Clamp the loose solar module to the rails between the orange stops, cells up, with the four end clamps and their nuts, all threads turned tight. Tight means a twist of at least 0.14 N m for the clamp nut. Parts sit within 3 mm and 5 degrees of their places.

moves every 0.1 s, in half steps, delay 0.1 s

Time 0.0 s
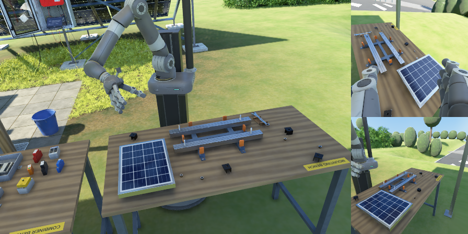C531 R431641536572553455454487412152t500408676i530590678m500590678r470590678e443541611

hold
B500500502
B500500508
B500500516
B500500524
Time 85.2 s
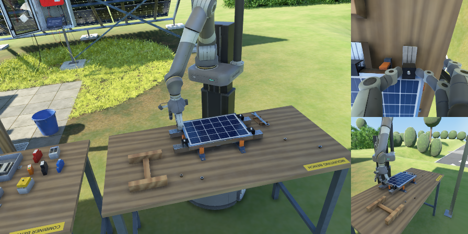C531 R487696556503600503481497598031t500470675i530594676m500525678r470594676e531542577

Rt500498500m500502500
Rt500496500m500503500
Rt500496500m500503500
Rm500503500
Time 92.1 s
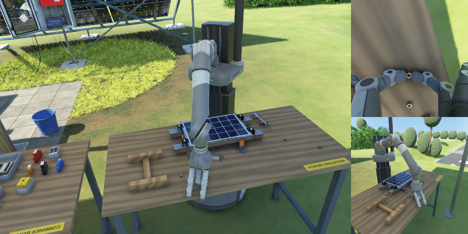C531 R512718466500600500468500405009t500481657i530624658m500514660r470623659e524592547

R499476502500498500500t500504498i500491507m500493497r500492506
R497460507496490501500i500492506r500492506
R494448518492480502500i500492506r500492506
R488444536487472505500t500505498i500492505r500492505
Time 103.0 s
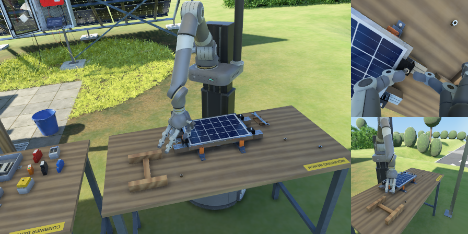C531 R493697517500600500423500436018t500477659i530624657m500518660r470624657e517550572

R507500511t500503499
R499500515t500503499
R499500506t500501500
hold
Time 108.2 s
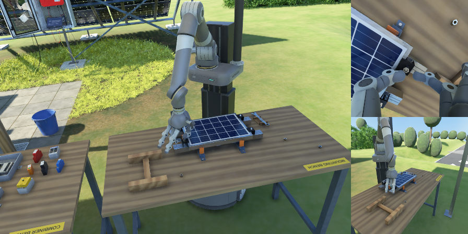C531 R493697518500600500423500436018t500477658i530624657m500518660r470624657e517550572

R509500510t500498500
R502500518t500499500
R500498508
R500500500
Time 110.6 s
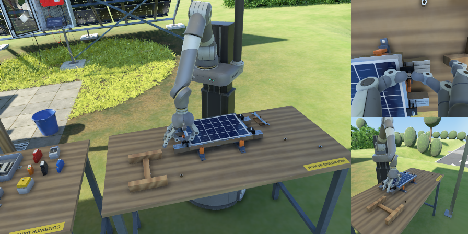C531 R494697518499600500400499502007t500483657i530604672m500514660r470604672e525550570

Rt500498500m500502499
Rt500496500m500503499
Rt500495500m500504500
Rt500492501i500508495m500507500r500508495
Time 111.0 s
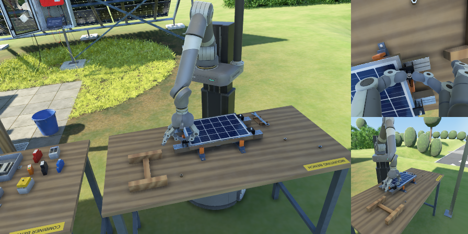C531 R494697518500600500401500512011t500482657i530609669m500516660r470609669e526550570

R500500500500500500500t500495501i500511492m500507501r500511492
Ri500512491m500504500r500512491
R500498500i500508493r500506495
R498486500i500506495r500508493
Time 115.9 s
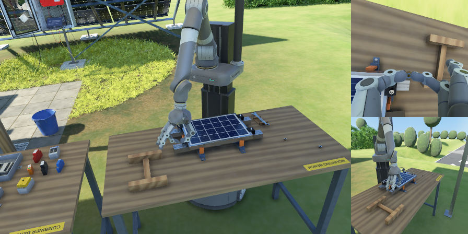C531 R488685503488595469407479470008t500482658i530599675m500513659r470598675e521542579

R498484615528430514500
R498494615537430508500
R496508616539434501500
R496522614538438495500
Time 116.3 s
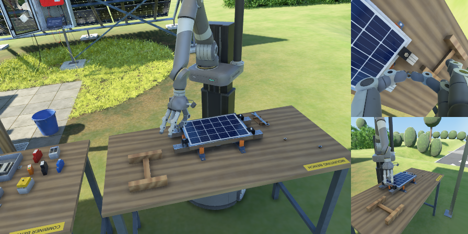C531 R488681528491597479440478423008t500482658i530598675m500513659r470598676e517532595

R496534597529446493500
R498544579519458493500
R499542556511474495500
R499532533506486499500
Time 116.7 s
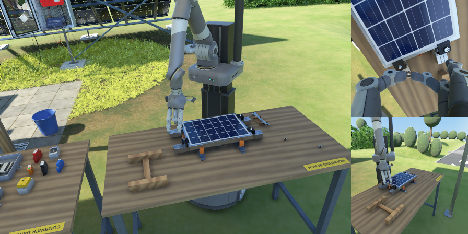C531 R488689552499600498478498402008t500482658i530598675m500513659r470598676e507534598

R500518516504494499500
R501508506
hold
hold
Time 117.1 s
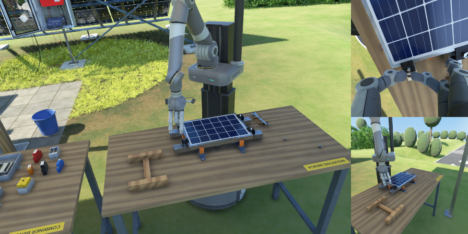C531 R488692555500600500483500401008t500482658i530598675m500513659r470598676e506535596

R500508500508500498500
R502516500514500499500
R501516498510502500500
R500512500504502499500
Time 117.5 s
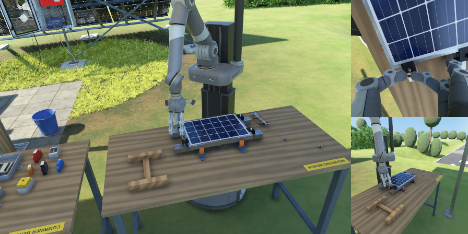C531 R488694555501600505483505402008t500482658i530598675m500513659r470598676e506537593

R499510502
R499508502500502500500
R500504498500516500500
R500502500500536500500
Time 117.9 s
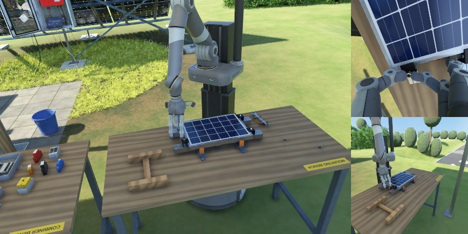C531 R488696555501600507482507402008t500482658i530598675m500513660r470598676e505539591

R500500500500568500500
R498500500500594500500
R498500500500606500500
R498500500500608500500
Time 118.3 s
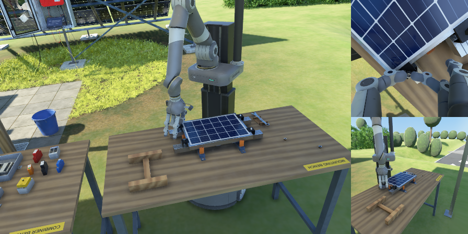C531 R488696555505600506438508422008t500482657i530598675m500513660r470598676e506539589

R498500500500608500500
R498500500500608500500
R499500502500608500500
R499500502500608500500
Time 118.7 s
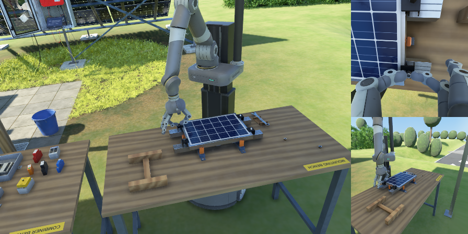C531 R488696555508600501400508494008t500482658i530598675m500513660r470598676e510539588

R500500502500608500500
R500502502500608500500
R500502502500608502500
R500500502500608502500
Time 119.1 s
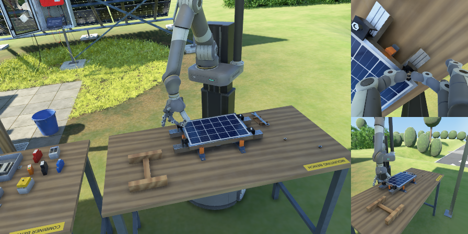C531 R487696555506600495429508570007t500482658i530598675m500513660r470598676e515538586

R500500502500608500500
R502502501500604500500
R502502501500588500500
R500500502500568500500
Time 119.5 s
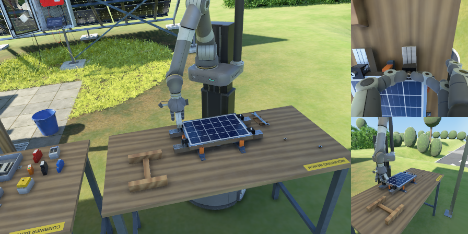C531 R488697556500600492511508599008t500482657i530598675m500513660r470598676e527539581

R500500502500538500500
hold
hold
R500502500504492499500m500495498r500501499
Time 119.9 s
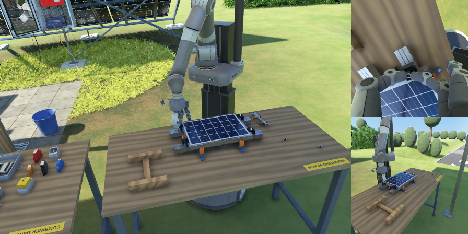C531 R488696556498600492535508593007t500482657i530598675m500513660r470598676e530539580

R500502500506486499500t500501499m500498499r500500499
R500500498510478498500t500499500m500501500r500500501
R500500498512466497500t500498500m500502500r500500501
R501502498508436500500t500497500m500503500r500500501
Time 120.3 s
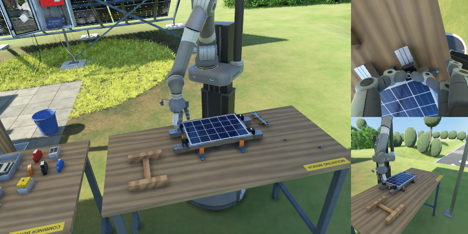C531 R488696556499600497526503597009t500481657i530598675m500514660r470598675e532541578

R500502498502408500500t500497500r500500499
R498500499500396500500
R498498500500394500500t500499500r500502499
R502498500500392500500t500501500i500502499m500501499r500504498
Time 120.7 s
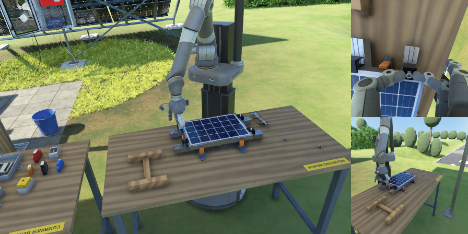C531 R488697555500600500455500589015t500478657i530598675m500517660r470595678e525540581

R502500500500394498500i500514492m500502500r500514492
R500500500500402498500i500515491r500521486
R500500498500416500500i500513492r500517488
R505500486500450500500i500509493r500511492
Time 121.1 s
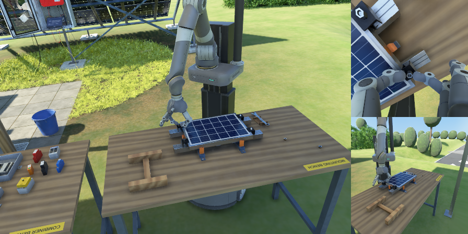C531 R488697555500600500405500532015t500479657i530610669m500518660r470609670e518538585

R509500475i500509493r500505496
R509500488i500508493r500506495
R508500506500500500500
R507500523
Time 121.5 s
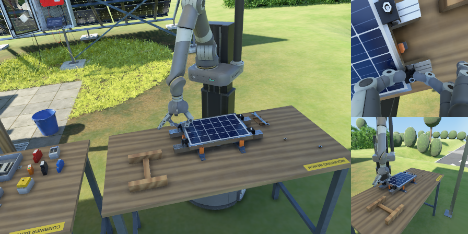C531 R489697552500600500402500517017t500479657i530620661m500520660r470612668e519538584

R509500531
R515500529m500496499
R516500523m500495498
R486500520m500494498
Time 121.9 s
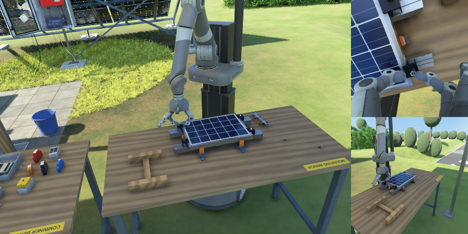C531 R491697557500600500401500517019t500479657i530622659m500522661r470612668e518537586

R456500512m500495498
R465502498i500501499m500499500r500513489
R490500482i500502499m500501500
R501498469
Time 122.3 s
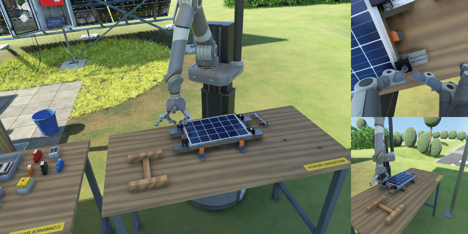C531 R486697559500600500402500517014t500479657i530622659m500517660r470615665e515538587

R493500461i500501499r500509492
R480500466r500505496
R480500476m500501500r500505496
R513500485t500504499
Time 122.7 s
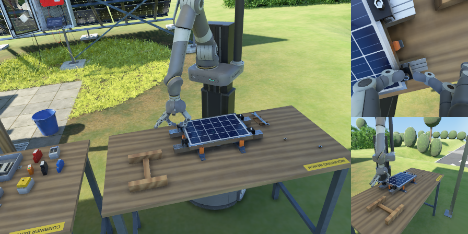C531 R485697553500600500401500517018t500477658i530623658m500518660r470622660e516539585

R543500492r500500499
R538500505t500501500i500501500r500501499
R512500518r500502498
R499500529r500505496
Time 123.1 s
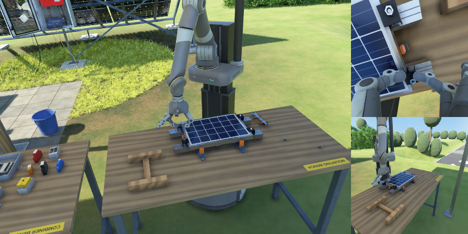C531 R490697552499600500401499517016t500480658i530624657m500519660r470621660e519539584

R505500538m500499500
R518500533r500502498
R516500523m500496499
R485500516
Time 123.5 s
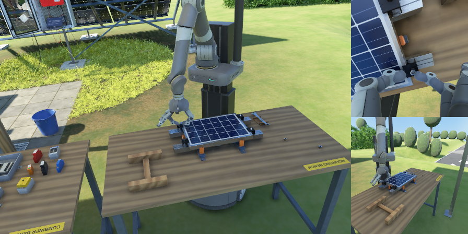C531 R491697558500600500402500517018t500480658i530624657m500522661r470625657e518537586

R455500510m500496499
R465500498m500499500
R490500482m500501500
R499500469m500501500
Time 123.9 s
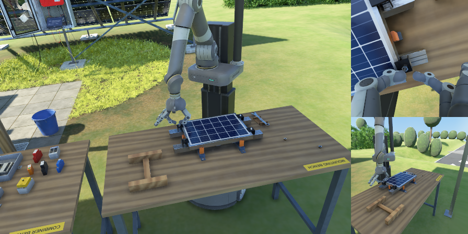C531 R486697560500600500402500517014t500480658i530624657m500517660r470624657e515537587

R493500461
R481502463
R480502476
R511500485
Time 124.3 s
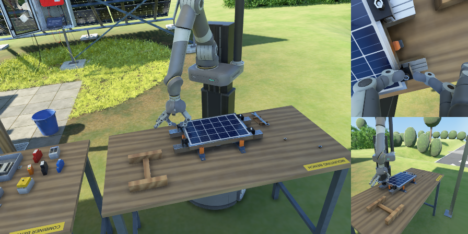C531 R484697552500600500401500517018t500477659i530624657m500518660r470624657e516540584

R543498492t500503498
R538498503t500501499
R512500518
R499500529i500500499
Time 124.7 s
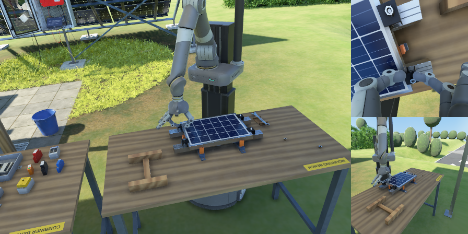C531 R490697551500600500402500517015t500480657i530624657m500518660r470624657e519539584

R505502538
R518500535i500501499
R518500523
R487500515m500496499
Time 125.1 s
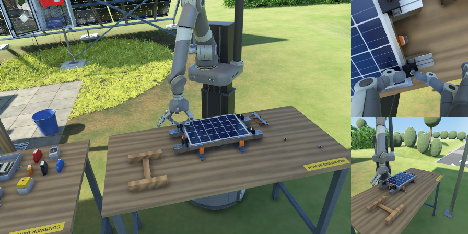C531 R491697558500600500402500517018t500480657i530625656m500521661r470624657e519537587

R456500512t500500501m500497499
R463500498m500499500
R490500482
R501500469m500501500
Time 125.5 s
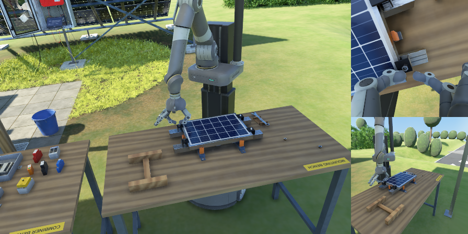C531 R485697560500600500402500518015t500479658i530625656m500518660r470624657e515537587

R495500462
R499502478
R511502502t500502498
R512500509t500502498
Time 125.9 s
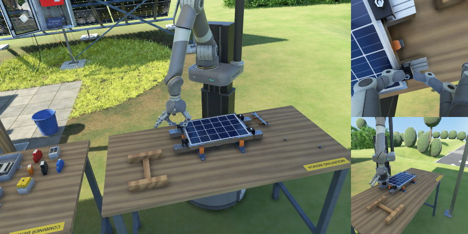C531 R486697554500600500401500517017t500478659i530625657m500519660r470624657e516539585

hold
Rt500501500
Rt500500501
R501498498
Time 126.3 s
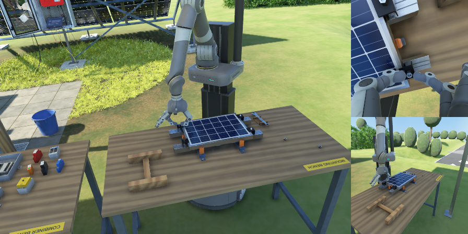C531 R488697555500600500402500517016t500479657i530625657m500519660r470624657e517538585

R505500485
R509500475
R509500488
R508498506
